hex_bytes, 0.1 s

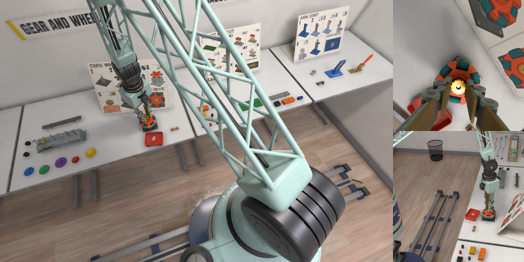R -283 828 577, -2 100 1, 58 0 81, 28. Camera 919, 0 87 50, 100 0 0

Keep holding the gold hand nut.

8037F88007F97FF7F1DF5
